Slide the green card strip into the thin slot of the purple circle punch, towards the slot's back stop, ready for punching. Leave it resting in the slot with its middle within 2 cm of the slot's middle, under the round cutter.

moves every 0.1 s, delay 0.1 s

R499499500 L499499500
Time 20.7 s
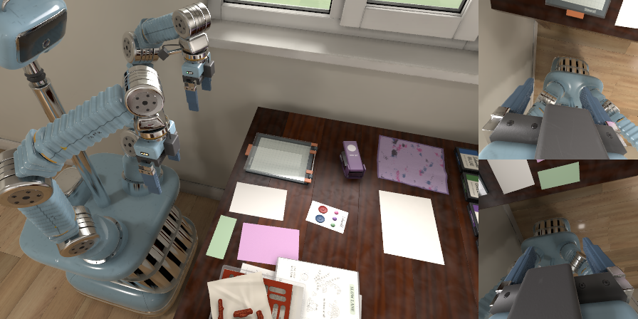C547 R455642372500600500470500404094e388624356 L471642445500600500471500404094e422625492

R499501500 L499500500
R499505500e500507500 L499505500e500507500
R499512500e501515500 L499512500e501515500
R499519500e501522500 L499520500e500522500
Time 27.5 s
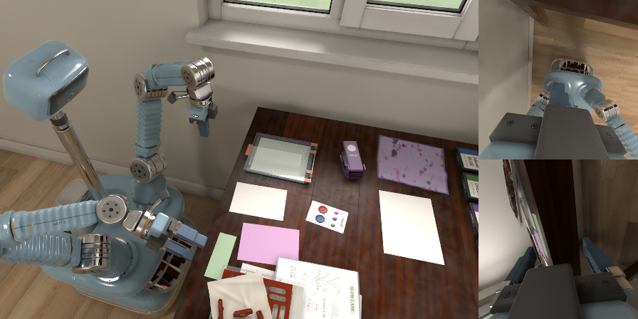C547 R473688346587542473460591512094e344669346 L471678445500600500471500404000e422661492

R513508481
R516507486
R516506492
R513505496
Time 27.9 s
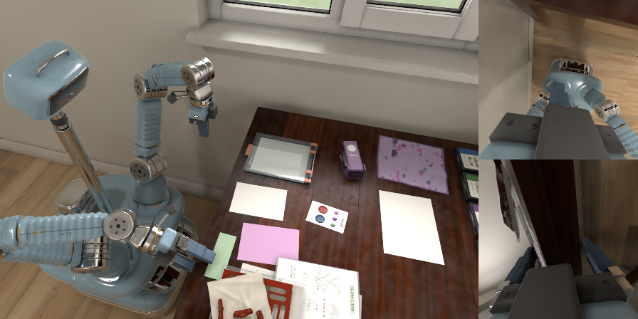C547 R478692339586543473459590513094e347667346 L471678445500600500471500404000e422661492

R507504497
R503503499
R498501501
R494501502
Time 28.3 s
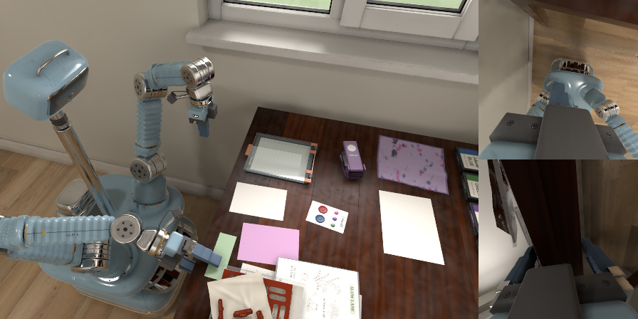C547 R481694338587542473460591513094e351666346 L471678445500600500471500404000e422661492

R489501503
R485501504
R483501505
R482501505
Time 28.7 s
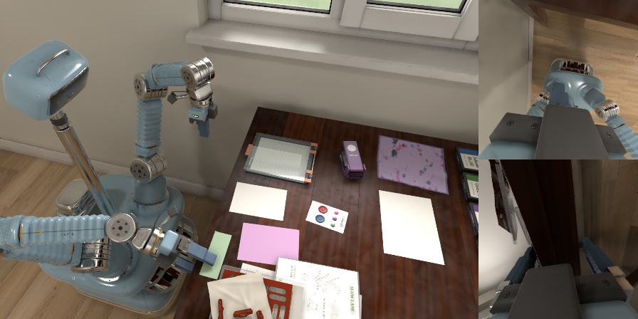C547 R477694339587542473460591513094e348667347 L471678445499600500471500404000e422661492

R483501505500500501500
R484501505
R487501504
R490501503
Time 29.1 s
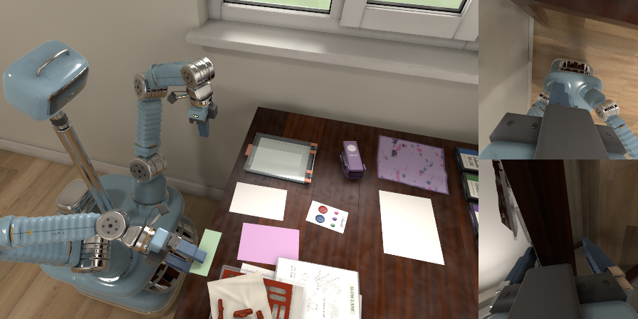C547 R471694341587542473460591513094e342670347 L471678445499600500471500404000e422661492

R494501502
hold
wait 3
R499499501e501501495 L499499500500500499510
R499497501 L499499500500500499508
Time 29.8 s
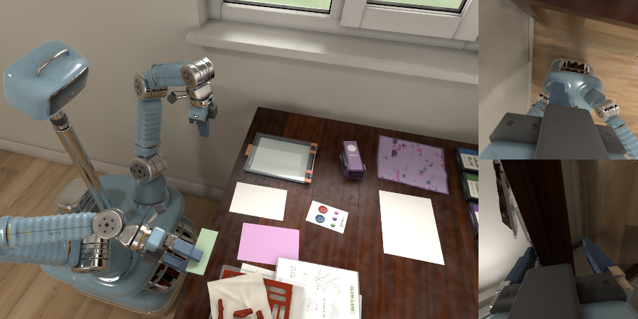C547 R470694341587542473460591513094e339671347 L471678445500600500471500404000e422661492

R499493501500500499500
R500489500499500496486
R501486499497500491500
R501486499496500488500
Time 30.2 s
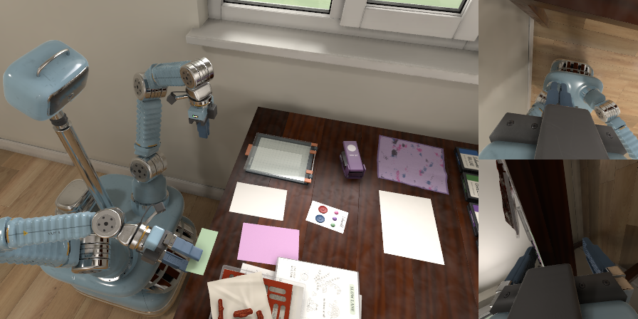C547 R470692341588540473462592513087e339671346 L471679445500600500471500404006e422661492

R500490500497500491500e492497520
R499495501e495495525
Re498493528
Re499494527
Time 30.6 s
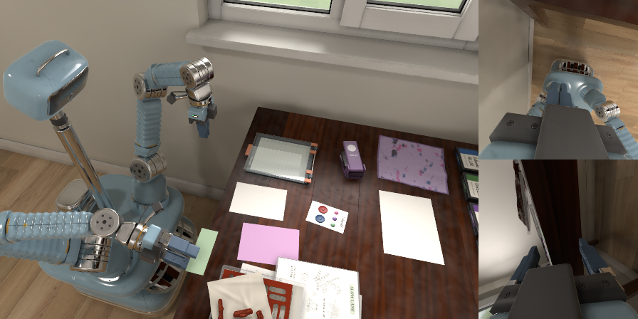C547 R470688341591529471472596509080e337670353 L471679445500600500471500404006e422661492

Re500494527
Re501495525
Re502496523
Re502497521
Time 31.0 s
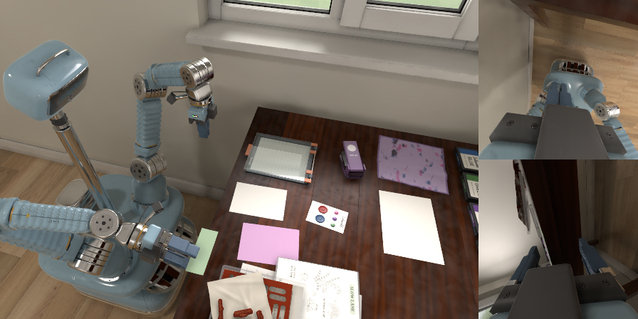C547 R470688341591529471472596509080e337668364 L471678445500600500471500404006e422661492

Re502497518
Re503498516
Re503498514
Re502499512
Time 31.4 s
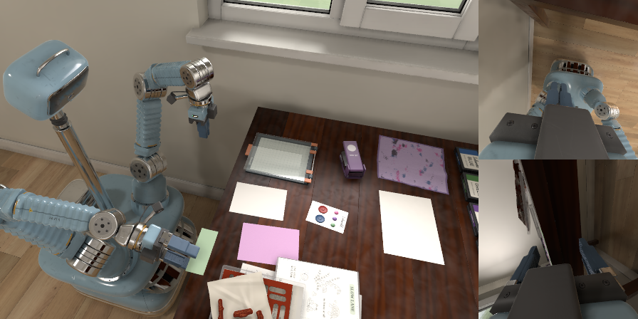C547 R470688341591529471472596509080e338666372 L471678445500600500471500404006e422661492

R500495500499500496486 L500498500500500500503
R501491499497500489500 L500499500500500500503
R501487499495500484475
R501487500495499483500e520500554 L499499501
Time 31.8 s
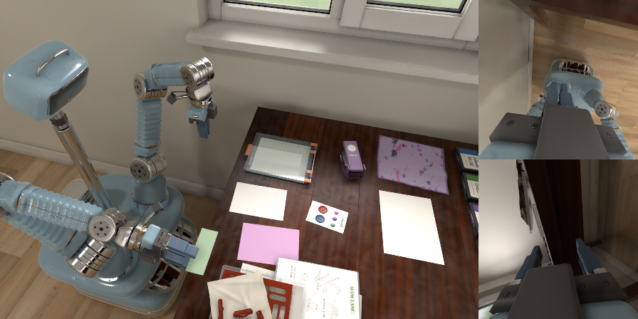C547 R470687341593523471478597507066e340666381 L471678445500600500471500404008e422661492

R500488500496499486486
R500491499497500489500
R500494499498500493500 L499498500500500500503
R500497500 L499499500500500500503
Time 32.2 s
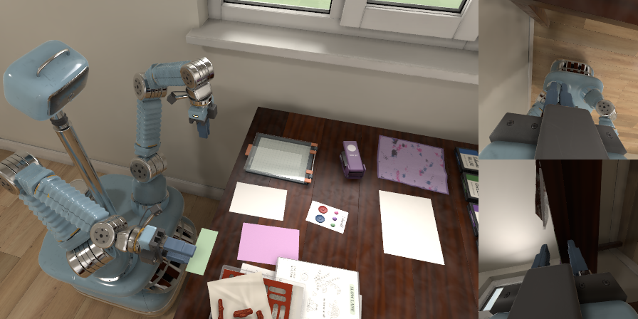C547 R471683341596502470498600501038e347666398 L471679445500600500471500404008e422661492

L499499500500500500495
hold
R499498500500500500473
hold
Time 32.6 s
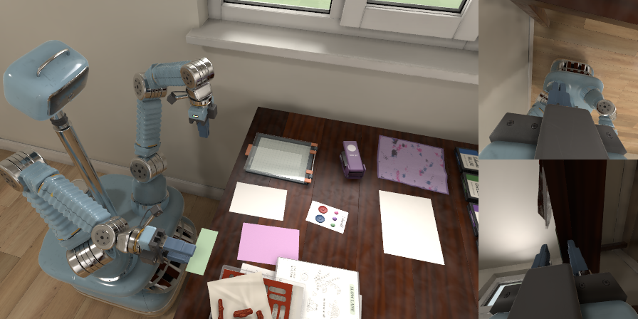C547 R471682341596500471500600500038e349666399 L471679445500600500471500404002e422661492

hold
R499499499
hold
R499499500
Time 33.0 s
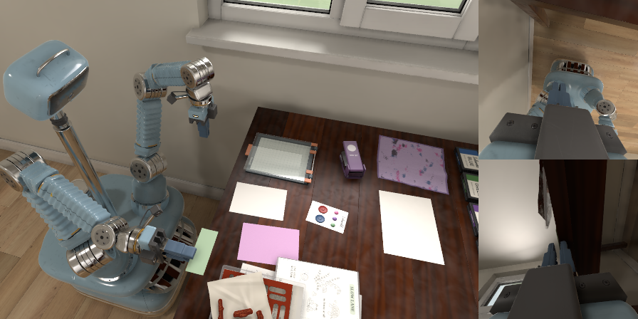C547 R471682341596500471500600500011e348666399 L471679445500600500471500404002e422661492

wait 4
L499498499500500500506
hold
hold
hold
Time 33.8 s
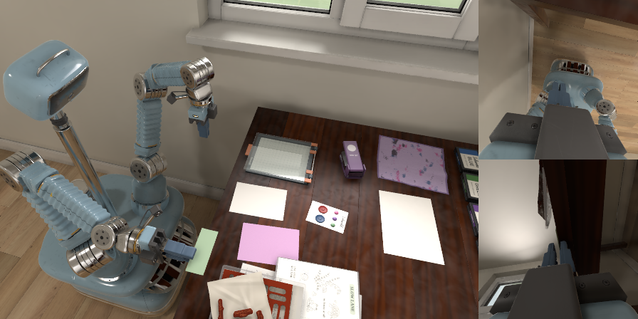C547 R471682341596500471500600500011e348666399 L471678445500600500471500404002e422661492

hold
hold
L500499500500500500494
hold
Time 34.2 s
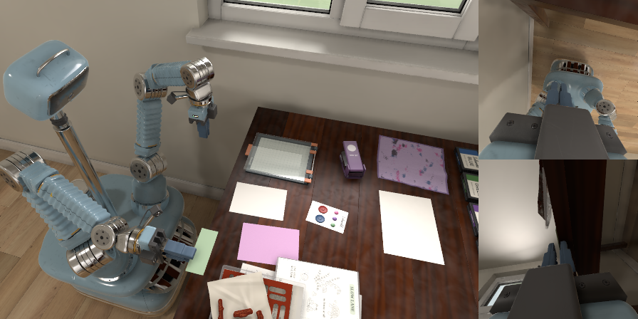C547 R471682341596500471500600500011e348666399 L471678445500600500471500404006e422661492

hold
hold
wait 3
R500499501500500500503 L499498500500500500510
R501499502500500500497 L499498500500500500508
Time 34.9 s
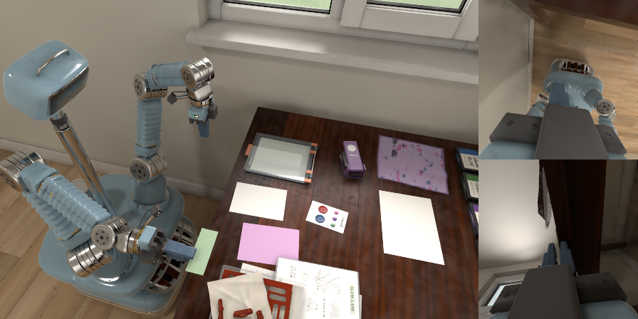C547 R471682341596500471500600500011e348666399 L471679445500600500471500404000e422661492

R502498502
R501498502
hold
hold
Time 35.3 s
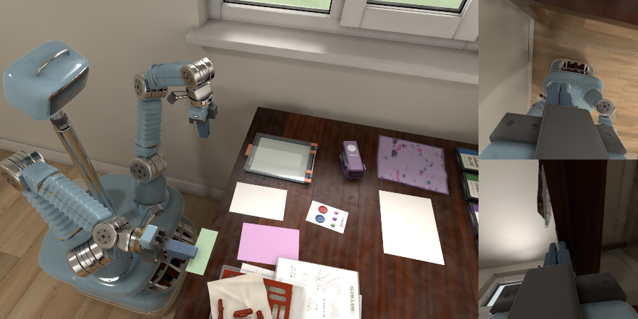C547 R472682341596500471500600500007e349666400 L471678445500600500471500404006e422661492

R500499500
hold
L499499500500500500503
L499499500500500500503
hold
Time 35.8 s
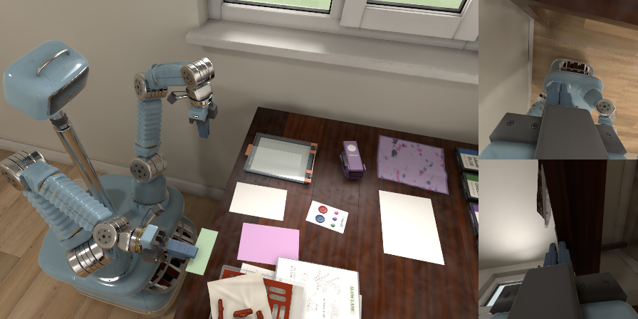C547 R472683341596500471500600500007e349666400 L471678445500600500471500404008e422661492

hold
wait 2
L499498500500500500503
R499498500500500500503 L499498500500500500503
R499498500500500500503 L499499500500500500495
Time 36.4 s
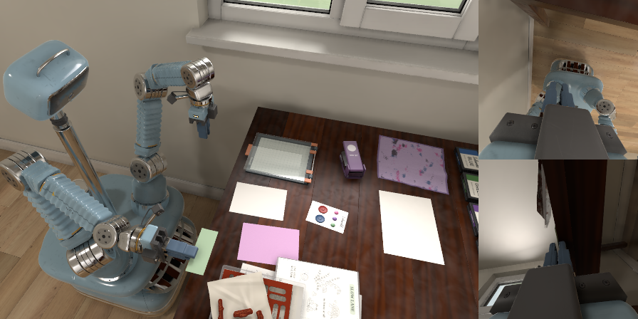C547 R472683342596500471500600500007e349666400 L471678445500600500471500404011e422661492

R499498500500500500497
hold
hold
hold
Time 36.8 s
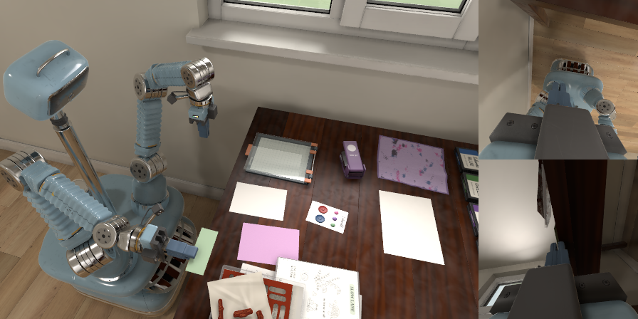C547 R472682342596500471500600500003e349666400 L471679445500600500471500404002e422661492

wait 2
R499497500
R499495500500500499500
R499492500500500498500
R500490500499500497500
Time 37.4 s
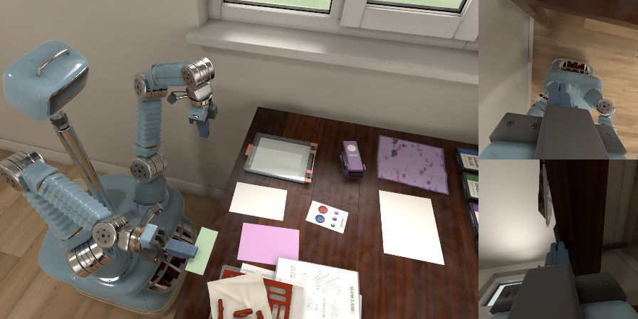C547 R472681342596499471501600500003e349666400 L471679445500600500471500404002e422661492

R501487499499500496500
R503485498498500495500
R506483498498500494500
R507484498498500493500e516497509
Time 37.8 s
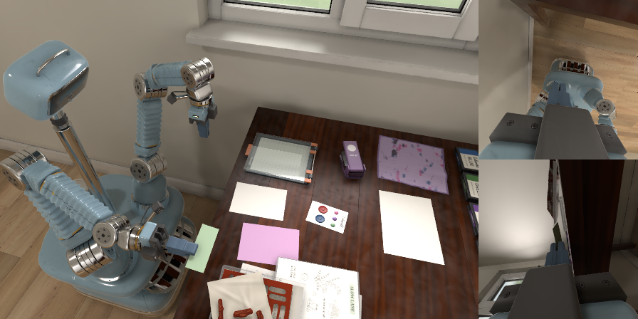C547 R473677341595494471506600498003e350666400 L471679445500600500471500404002e422661492

R506486498499500494500
R504490499499500496500
hold
hold
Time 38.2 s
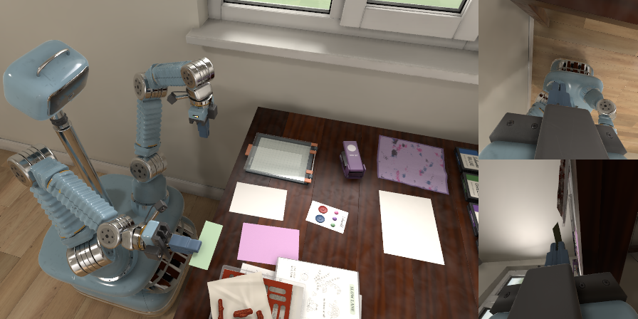C547 R475672340595487471513599496003e355665402 L471679445500600500471500404002e422661492

hold
R499498500 L500498500
R499494500e501496501 L500493500e500495500
R499486500e501487501 L499486500e499487500
R499477500e501479500 L499477500e499479500
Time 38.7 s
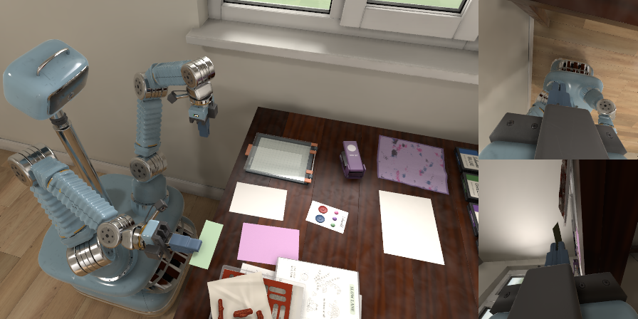C547 R475671340595486471513599496003e355664402 L471677445500600500471500404002e422661492

R499471500e499476499 L499472500e501476499
R499470499e498476498 L499470500e502476499
R499471499e499476498 L499471500e501477500
R499474500e500476499 L499473500e500476500
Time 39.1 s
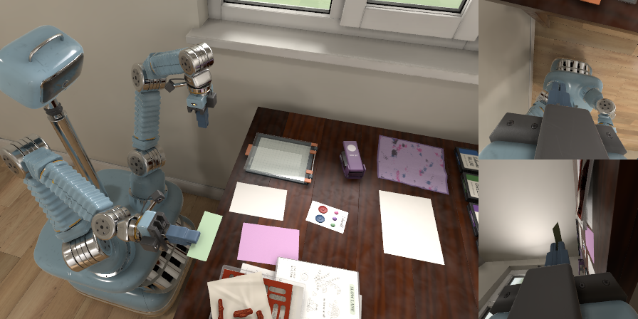C547 R475660340595486471513599496003e355655402 L471667445500600500471500404002e422652491

R499479501e502476502 L499479500e498476502
R499487500e503482503 L499487500e497482502
Re503492502
hold
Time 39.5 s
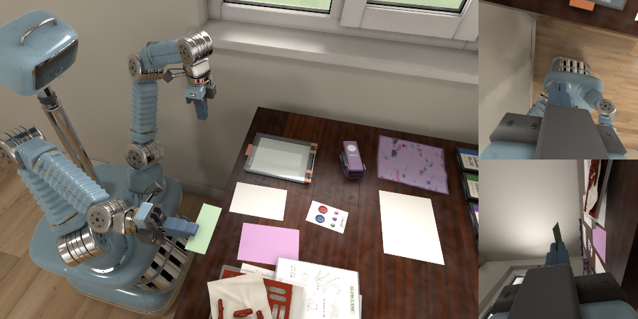C547 R475653340595486471513599496003e355646403 L471660445500600500471500404002e422642492

hold
hold
hold
R501499502500499499500 L501497495499502498540
R503499504500497499500 L504496490497504496540
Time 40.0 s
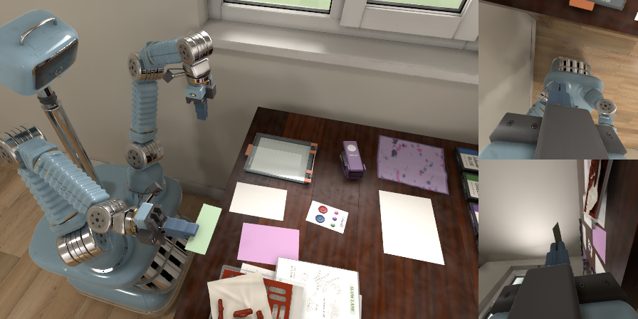C547 R475653340595486471513599496003e356646403 L471660445500600500471500404002e422642492

R507499507500494499500 L508494482495508494540
R510498509500492499500 L510493475493511492540
R513498511500490499500 L512492469492513490500
R514498513500488499500 L513490468491514489500
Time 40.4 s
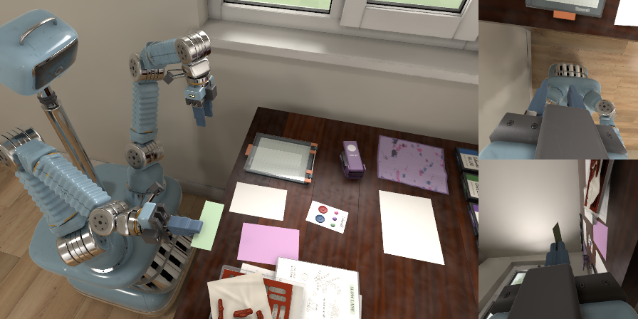C547 R478654343596485478514599497003e356644398 L474658438506600493461496408047e423642491

R515498515500487499500 L513490468490514489500
R516499515500487498500 L513490468490514489500
R516498515500487498500e511494471 L512490468490514489500
R516499515500488498500 L513490467491514489500
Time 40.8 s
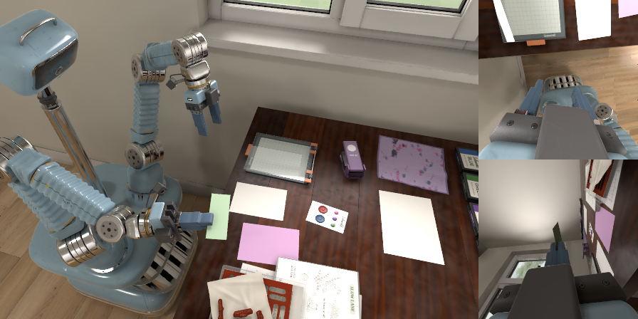C547 R485653348598484494516599499003e358641386 L479655426518596478444492418058e425642489

R515498515500488499500 L512490467491514489500
R515498515500487499500 L512489467490514489500
R514498515500487499500 L512489468490514489500
R514499515500487498500 L512489468490514489500
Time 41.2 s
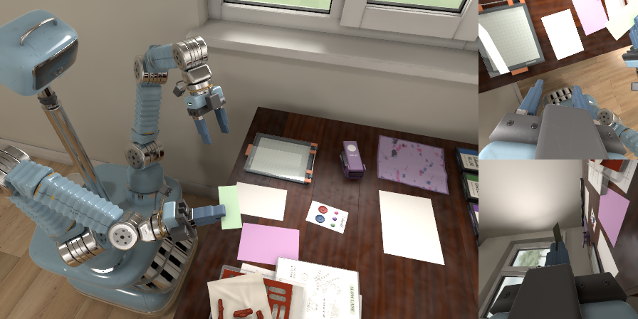C547 R491653354598482511518598503003e362640374 L484652412526589462427492432058e427642487

R514499515500487498500 L512489467491514489500
R514499514500487498500 L511489467491514489500
R513498513500489499500 L511491468491513490500
R511498511500490499500 L511494469491512491500
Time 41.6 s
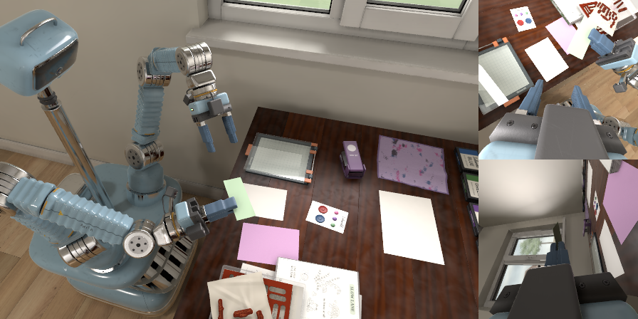C547 R498653360594480528519598506003e368640360 L489648399529579446415496448058e430643484

R508498509500493499500 L511500472494508494500
R505499505500495499500 L510506474496505496500
R501499503 L507508480
L505507487499501499500
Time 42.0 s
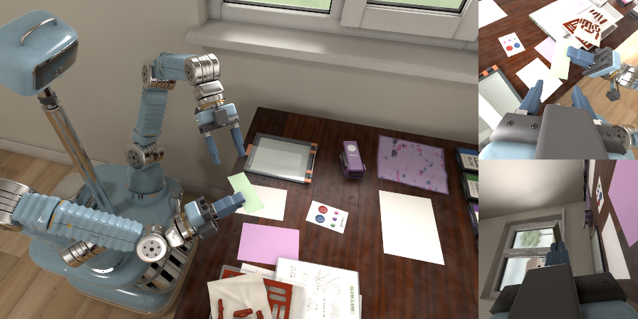C547 R502654363590479537520598508003e373642351 L494648387528571436409500459058e435644481

L502503494
hold
hold
hold
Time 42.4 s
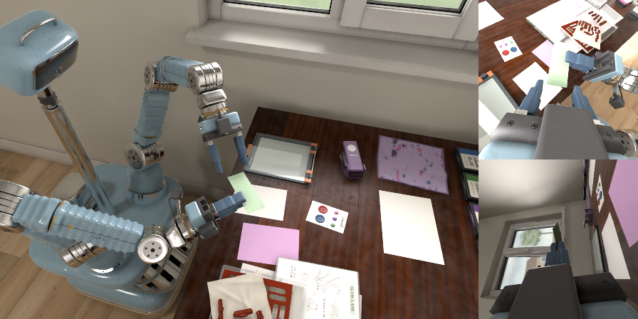C547 R502654363590479538520598508003e373642351 L495650383528571435408500460058e436644479

hold
hold
L499497501
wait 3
L500499499500500500497
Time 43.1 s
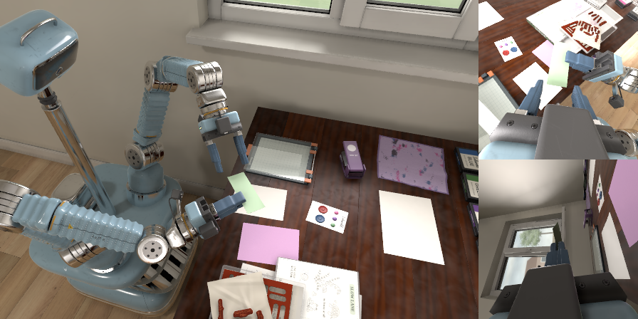C547 R502654363590479538520598508003e373642351 L495650383528571435408500460058e436644479

L501500498
L502502495500500500497
L503503492
L504503490500499499500
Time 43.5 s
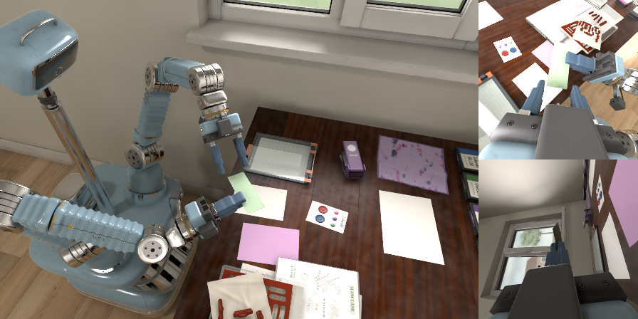C547 R502654363590479538520598508003e373642351 L496651382528571435408500460052e437644478

L504503490
L503502493
L502501496
L501500498
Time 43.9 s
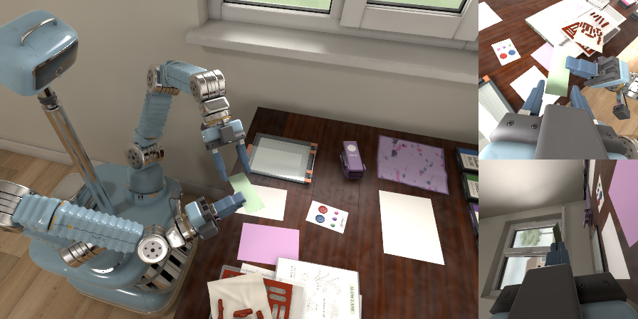C547 R502654363590479538520598508003e373642351 L498653378529571436409500459052e439645476

hold
hold
L499498501500500500497
L499498501500500500496
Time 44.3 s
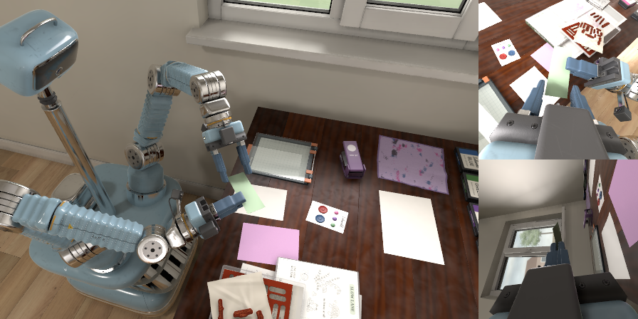C547 R502654363590479538520598508003e373642351 L498653378529571436409501459052e439645475

hold
L499499501500500500497
hold
L499499500500500500497
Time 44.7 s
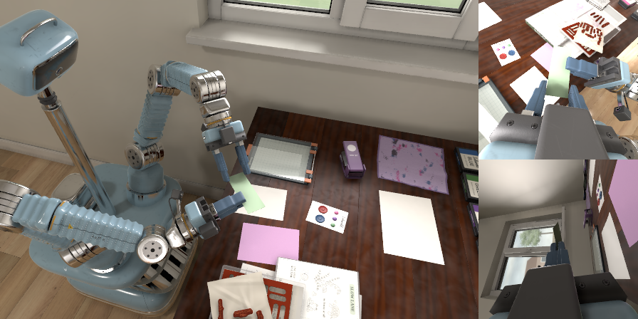C547 R502654363590479538520598508003e373642351 L498653378529571436409500459045e439645475

hold
hold
R500498501500500500497 L500498501500500500496
L500498501500500500509
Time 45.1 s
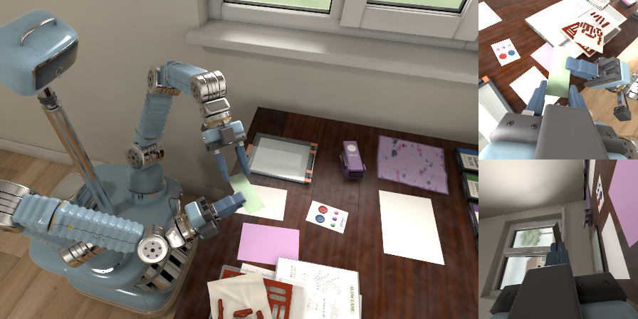C547 R502654363590479538520598508003e373642351 L498653378529571436409500459044e439645475

hold
R499499501500500500506 L499499500499500500497
hold
R499498501
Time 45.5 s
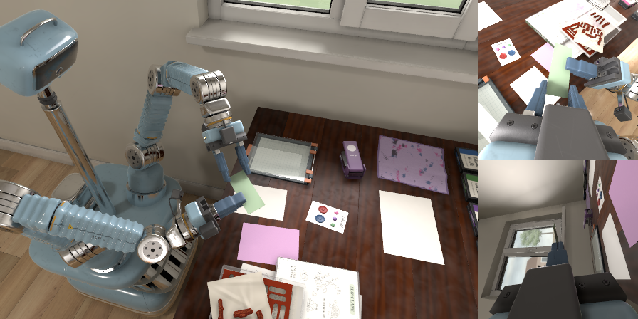C547 R502654363590479538520598508000e373642351 L498653378529571435409500459043e439645475

L499498500500500499496
L499498500500500499509
hold
hold
